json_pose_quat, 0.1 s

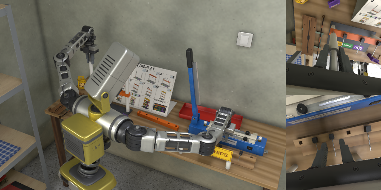R 573 -377 117, 25 7 -97, 26 -97 0, 29. L 456 552 315, 0 0 -100, 23 -97 0, 23. Base. Camera -756 -969 1294, 63 56 -54, 66 -75 0
{"right": {"position": [0.573, -0.377, 0.117], "rotation": [0.017, -0.983, -0.129, -0.129], "gripper": 0.029}, "left": {"position": [0.456, 0.552, 0.315], "rotation": [0.001, 0.993, 0.118, -0.001], "gripper": 0.023}, "base": [0.000, 0.000, 0.000]}

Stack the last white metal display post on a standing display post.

{"left": {"position": [0.456, 0.552, 0.306], "gripper": 0.000}}
